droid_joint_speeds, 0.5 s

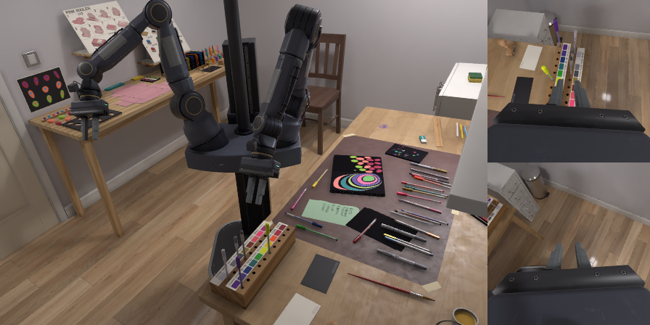R joints 46 -13 -12 113 27 48 -79, 312 -481 347, 60 2 -80, 3 -100 0, 24. L joints -22 32 -7 123 46 -15 -64, 497 73 205, 62 -21 -76, -41 -91 -9, 20. Torso joints 539. Base. Camera 1304 171 820, -85 -12 -51, -8 99 -10

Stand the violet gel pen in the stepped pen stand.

[0.00, 0.00, 0.00, 0.00, 0.00, 0.00, 0.00, 0.78, -1.02, -0.08, -1.44, 0.13, 0.24, 0.73, -0.71, 0.81, 0.000, 0.000, 0.000, 0.000]
